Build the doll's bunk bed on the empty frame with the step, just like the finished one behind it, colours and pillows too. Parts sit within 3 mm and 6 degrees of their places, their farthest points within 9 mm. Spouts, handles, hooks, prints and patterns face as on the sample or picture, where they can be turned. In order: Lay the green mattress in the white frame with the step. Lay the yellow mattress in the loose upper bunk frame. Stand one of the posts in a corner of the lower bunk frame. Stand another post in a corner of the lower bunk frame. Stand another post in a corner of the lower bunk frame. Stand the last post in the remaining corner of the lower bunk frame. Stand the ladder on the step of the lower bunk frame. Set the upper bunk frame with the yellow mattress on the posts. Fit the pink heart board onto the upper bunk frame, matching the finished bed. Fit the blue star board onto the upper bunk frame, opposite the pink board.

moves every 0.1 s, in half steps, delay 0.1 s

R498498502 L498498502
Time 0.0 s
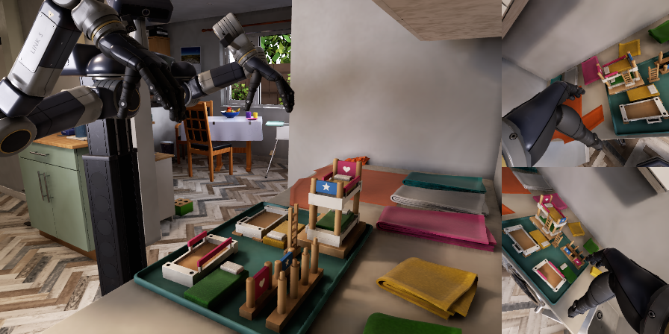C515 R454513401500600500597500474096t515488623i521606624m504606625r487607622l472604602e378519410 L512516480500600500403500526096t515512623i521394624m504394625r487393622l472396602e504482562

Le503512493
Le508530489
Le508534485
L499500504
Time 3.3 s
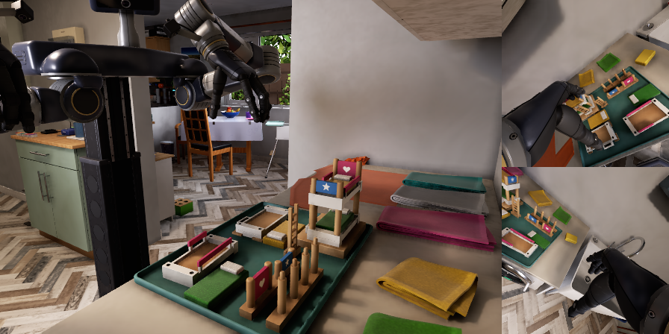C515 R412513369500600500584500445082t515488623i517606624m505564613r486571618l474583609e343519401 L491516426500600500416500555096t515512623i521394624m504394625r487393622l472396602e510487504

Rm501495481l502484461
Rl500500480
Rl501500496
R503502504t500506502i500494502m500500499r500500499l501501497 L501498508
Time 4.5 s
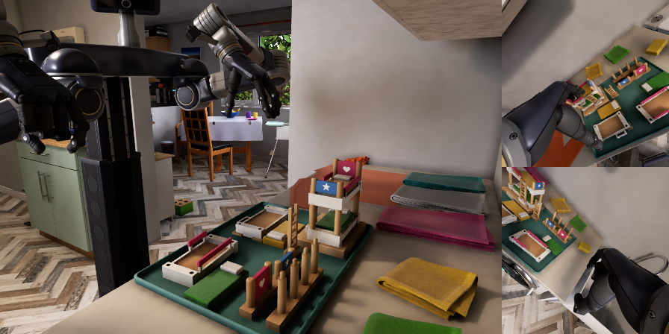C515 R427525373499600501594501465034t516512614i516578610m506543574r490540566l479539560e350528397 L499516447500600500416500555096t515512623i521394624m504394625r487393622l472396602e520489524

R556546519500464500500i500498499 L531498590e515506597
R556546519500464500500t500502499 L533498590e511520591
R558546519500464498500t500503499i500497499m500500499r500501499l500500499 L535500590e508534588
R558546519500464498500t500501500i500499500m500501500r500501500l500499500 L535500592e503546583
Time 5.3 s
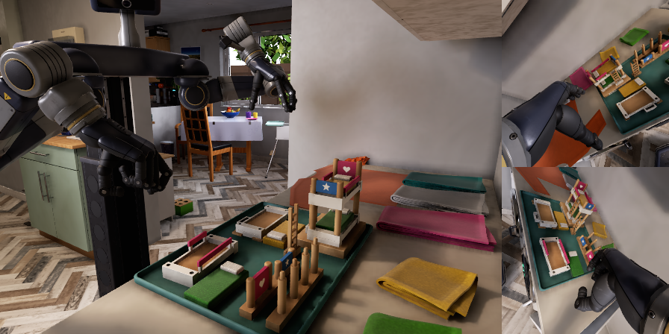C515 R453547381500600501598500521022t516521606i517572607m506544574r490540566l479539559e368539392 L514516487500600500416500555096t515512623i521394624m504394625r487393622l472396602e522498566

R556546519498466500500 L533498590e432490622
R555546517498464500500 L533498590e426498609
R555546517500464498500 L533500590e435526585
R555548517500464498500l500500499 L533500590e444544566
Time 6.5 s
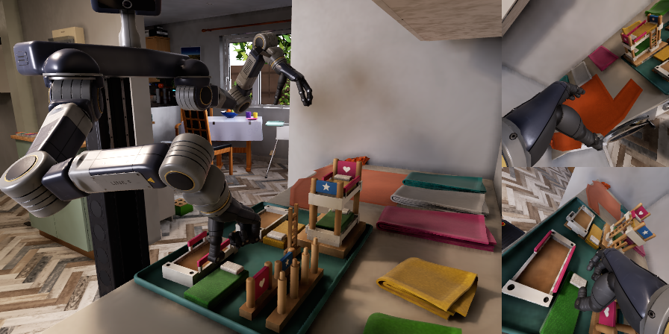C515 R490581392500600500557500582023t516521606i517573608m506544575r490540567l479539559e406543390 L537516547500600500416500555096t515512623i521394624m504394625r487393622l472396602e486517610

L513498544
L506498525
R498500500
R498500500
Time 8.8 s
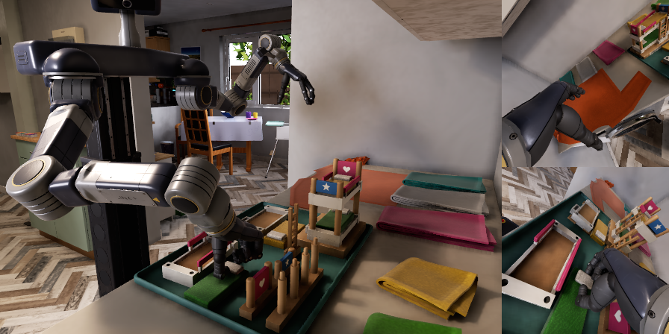C515 R491588392501600500556500583013t517525606i518563608m506544574r490540566l478539559e407545392 L540516558500600500416500555096t515512623i521394624m504394625r487393622l472396602e482520611

Ri501496498m500500497r500500497 L496498499
Rm500500497r500500497l501501497
Rm500500497r500500497
Rm500500497r500500497l500500498
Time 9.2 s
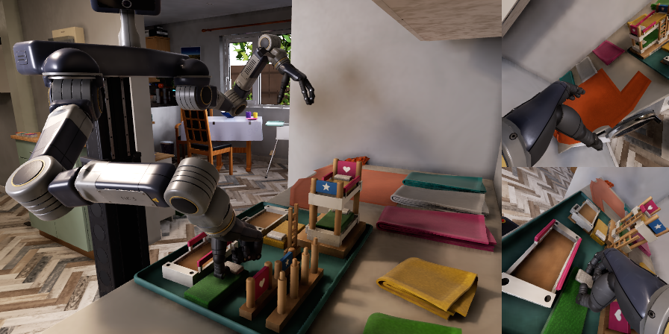C515 R491588392501600500556500583012t517528606i518565608m506544570r490540562l479540555e407545392 L540515558500600500416500555096t515512623i521394624m504394625r487393622l472396602e482520611

R498500500t500503499m500500497r500500497l500500498
R498490500
R498474502m500500497r500501497l500501498
R498446500
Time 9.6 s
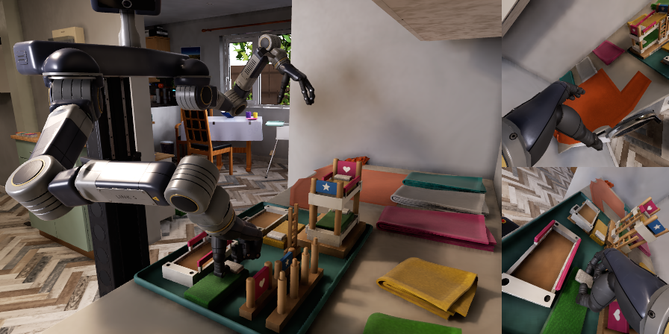C515 R491587392500600500555500583012t517528607i518565608m506544566r491540559l479540553e407545392 L540516558500600500416500555096t515512623i521394624m504394625r487393622l472396602e482520611

R498428502
R503430520t500503498m500501498r499501499l500501499e506470487
R511442541e511476490
R523466565e518492501
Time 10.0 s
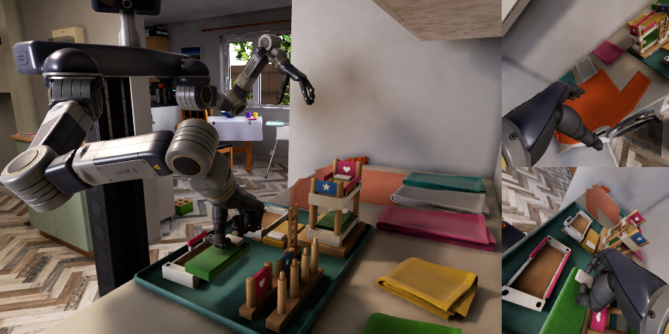C515 R491573395501600500556500583012t517528607i518565608m506544563r490542557l478541551e407540389 L540515558500600500416500555096t515512623i521394624m504394625r487393622l472396602e482520611

R530488588r500502499e526506508
R532502598e530512513
R534506600e535512515
R534506598e539508516
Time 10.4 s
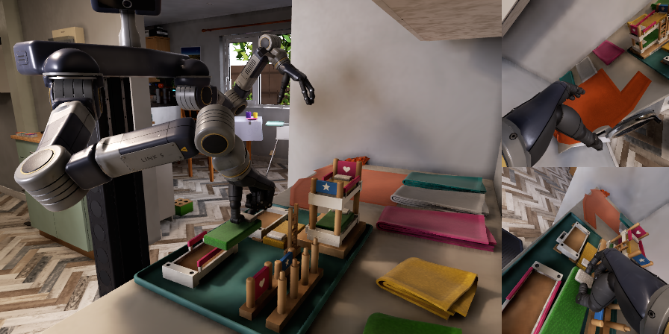C515 R498570415500600500556500583012t518528607i518565608m506545563r490543556l478542551e412540391 L540515558500600500416500555096t515512623i521394624m504394625r487393622l472396602e482520611

R532506598500498500500e542508520
R532506598e546504521
R532506600e548502523
R534504598e551502526
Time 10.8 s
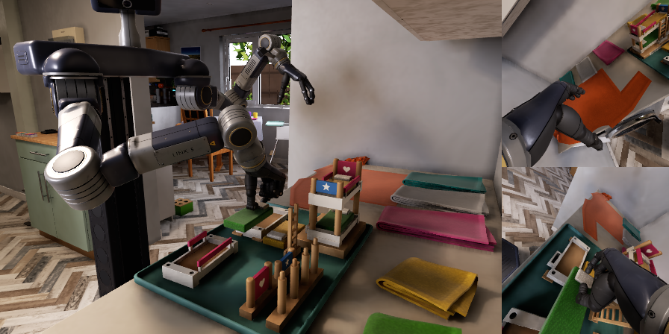C515 R506572437500600500555501584012t518528607i518565608m506545563r490543556l478542551e422541395 L540516558500600500416500555096t515512623i521394624m504394625r487393622l472396602e482520611

R534506596e551500530
R528512587e547500531
R522518573e537504529
R513522544
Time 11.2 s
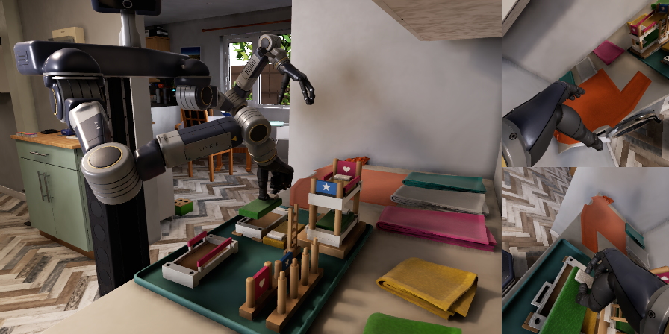C515 R513575458500600500555501584012t518528607i518565608m506545563r490543556l478542551e433541401 L541516558500600500416500555096t515512623i521394624m504394625r487393622l472396602e482520611

R505520517
R499512504
hold
R496498501500498498500
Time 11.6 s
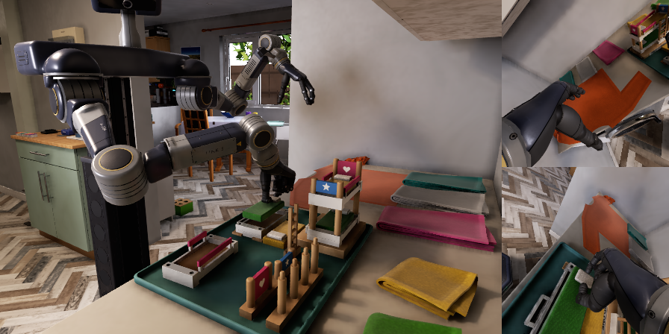C515 R515578462500600500555500584012t518528607i518565608m506545563r490543556l478542551e436542404 L540515558500600500416500555096t515512623i521394624m504394625r487393622l472396602e482520611

hold
hold
R497502496498500514500
R499506494495498529500
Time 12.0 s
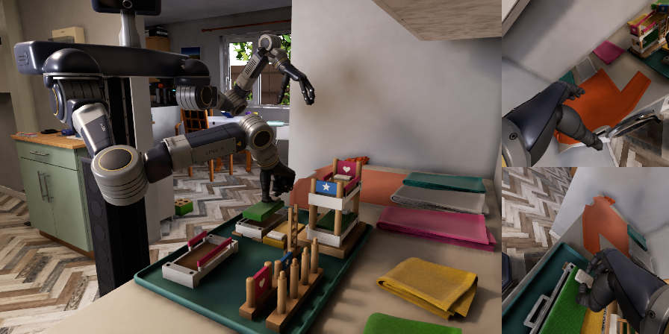C515 R515578462499600499554501584012t518528607i518565608m506545563r490543556l478542551e436543404 L540515558500600500416500555096t515512623i521394624m504394625r487393622l472396602e482520611

R502508498497498529500
R500510500499500520500
R498512498500502512500
R497512496499502504500
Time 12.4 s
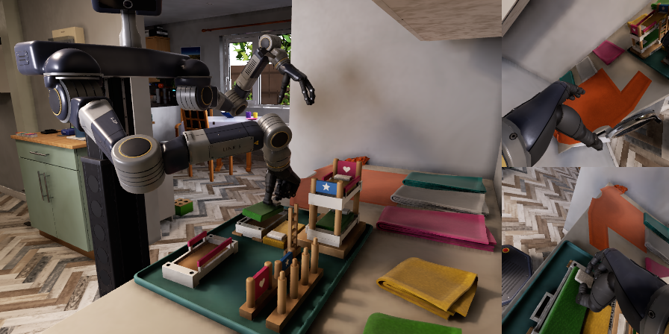C515 R515581462480598497552513584012t518528607i518565608m506545563r490543556l478542551e443538409 L541516558500600500416500555096t515512623i521394624m504394625r487393622l472396602e482520611

R497508496498500500500
R502504498498500500500
R506500499
R506498499498498498500
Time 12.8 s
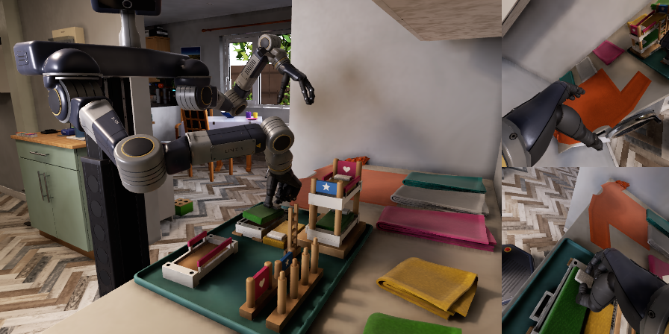C515 R515583461478598496552515584012t518528607i518565608m506545563r490543556l478542551e444538410 L540515558500600500416500555096t515512623i521394624m504394625r487393622l472396602e482520611

R500500502495498493500
R497502507492498485500
R495502507489498482500
R493504505491498483500e486500486
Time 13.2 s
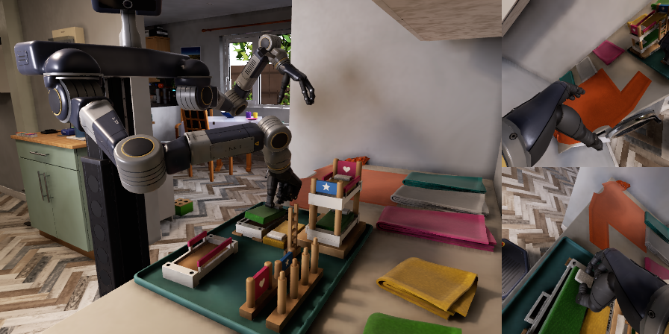C515 R516583462486599491552515584012t518528607i518565608m506545563r490543556l478542551e444538410 L540516558500600500416500555096t515512623i521394624m504394625r487393622l472396602e482520611

R492504503498498488500
R494502501507500491500
R494502499511500492500
R494502499511500492500
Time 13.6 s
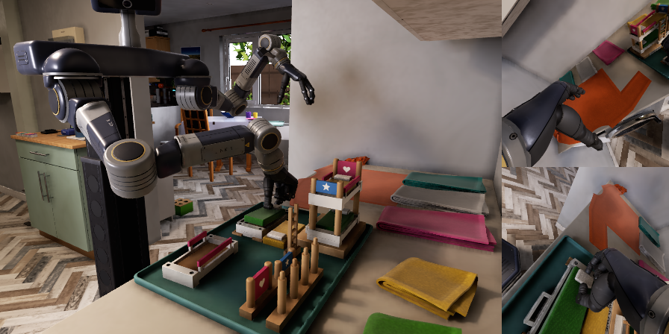C515 R516584462495600492553510584012t518528607i518565608m506545563r490543556l478542551e440540407 L540515558500600500416500555096t515512623i521394624m504394625r487393622l472396602e482520611

R493502497509500493500
R493500497509500494500
R495500497
hold
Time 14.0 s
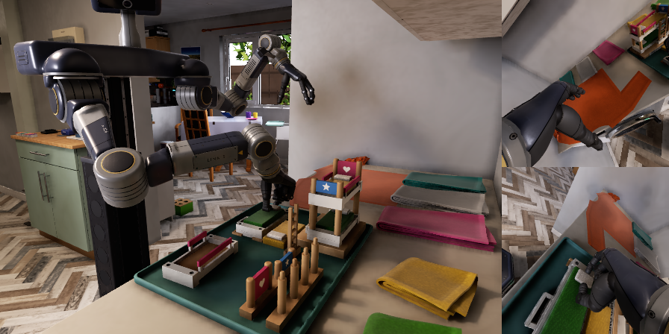C515 R515584462499600499553501585012t518528607i518565608m506545563r490543556l478542551e436544406 L540516558500600500416500555096t515512623i521394624m504394625r487393622l472396602e482520611

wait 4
R496500499
hold
hold
Rt500502499i500496499
R498498498t500501500i500499500
Rt500499500i500501500
Rt500497500i500502500
Rt500496500i500503500
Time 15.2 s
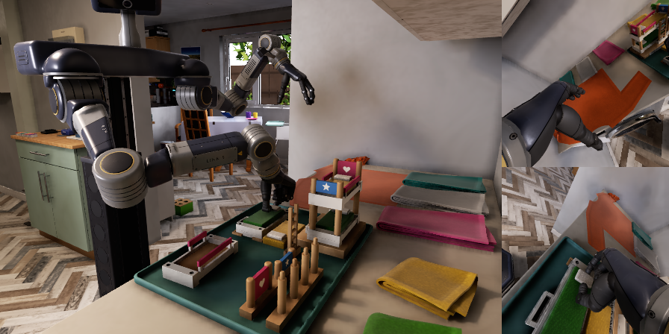C515 R515584462499600499553501585013t518528607i518566608m506545563r490543556l478542551e435544405 L540516558500600500416500555096t515512623i521394624m504394625r487393622l472396602e482520611

R498496500t500496500i500504500
R496486501t499495500i499506500m500499505r500498504l500498504
R496476499500500498500m500498507r500499503l500499503
R497470484499500496500m500499507r500498506l501498506
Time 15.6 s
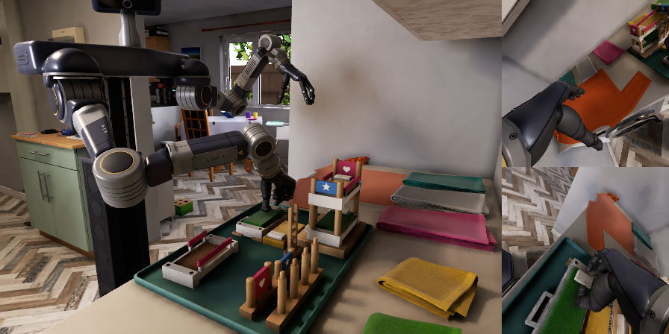C515 R515583462499600499553501585020t517522607i517571608m506544564r490543557l478541552e436544405 L540516558500600500416500555096t515512623i521394624m504394625r487393622l472396602e482520611

R496468464497500492500m500500506r500499504
R496480436489502483500r500500504l501499504
R496492413484502474500m500500503r500500502e448504468
R494500402483502472500r500500502e438508467
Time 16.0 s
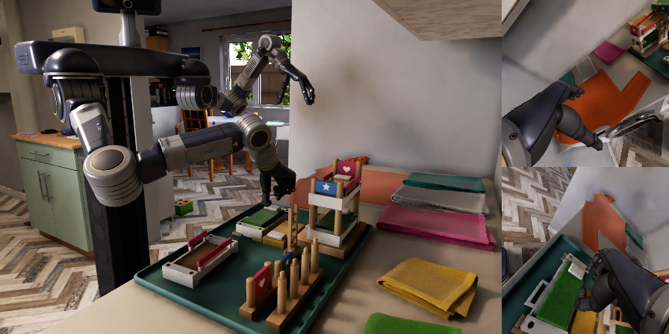C515 R515578454507600495554501584023t517520607i517573608m506543573r490541563l479539558e432543401 L541516558500600500416500555096t515512623i521394624m504394625r487393622l472396602e482520611

R494504402483504472500l500500501e435516476
R496512412484504474500r500499501e443520485
R497520428487502480500r500499501e454520493
R497524456492500489500
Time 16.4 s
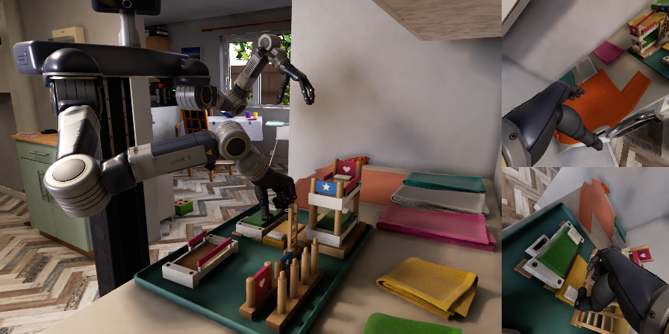C515 R516579432527595482556500583023t517520607i517573608m506543574r490541565l479539559e418546396 L540515558500600500416500555096t515512623i521394624m504394625r487393622l472396602e482520611

R497522482r500500501
R497514496
R498504500
hold
